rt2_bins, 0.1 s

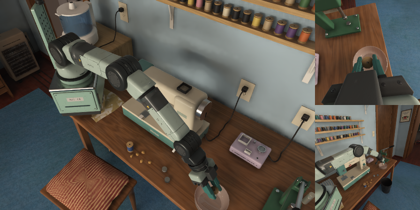R 558 -587 103, 44 -43 -79, -70 -71 0, 30. Camera 337 -941 951, 4 69 -72, 100 -7 -2

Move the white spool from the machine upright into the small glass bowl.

0 128 128 124 128 128 128 255
